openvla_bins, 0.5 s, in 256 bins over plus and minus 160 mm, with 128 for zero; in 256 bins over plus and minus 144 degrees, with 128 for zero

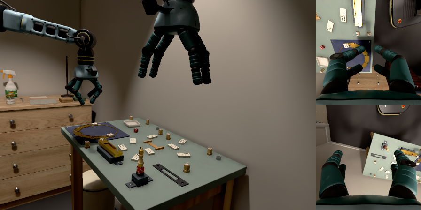R 30 -62 436, -6 98 20, -78 -17 60, 112, tips 19 -66 131, 19 66 131, -19 66 131, -19 -66 131. L -271 -18 817, -6 98 20, -80 7 -59, 19, tips 19 20 131, 19 -15 128, -19 -20 109, -19 20 109. Base. Camera 343, 6 -98 -20

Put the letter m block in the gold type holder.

128 128 128 128 128 128 255 128 128 128 128 128 128 128 128 128 128 128 128 124 193 141 127 128 128 52 128 128 128 128 126 129 128 128 128 128 128 128 128 128 128
